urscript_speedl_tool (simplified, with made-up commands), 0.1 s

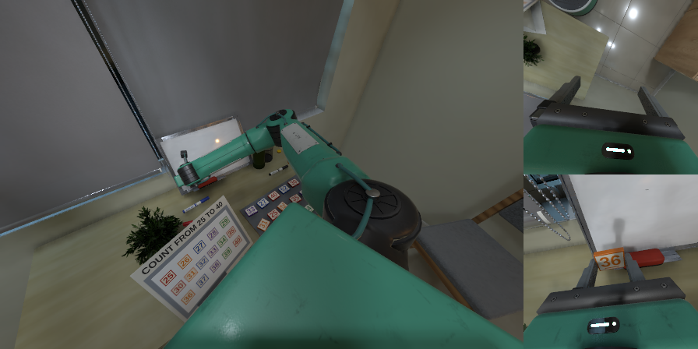R -342 604 568, -40 72 57, 81 0 58, 51. L -663 181 -175, 0 100 0, -64 0 -77, 110. Base. Head -50 45. Camera 1484, 0 71 70, 100 0 0

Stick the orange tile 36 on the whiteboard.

right: speedl(in_tool([0.009, -0.009, 0.012, 0.00, 0.00, 0.00]), a=5)
right: rq_move(157)
left: speedl(in_tool([0.000, 0.000, 0.000, 0.00, 0.00, 0.00]), a=5)
left: rq_move(0)
set_base([0.000, 0.000, 0.00])
set_head([0.00, 0.00])
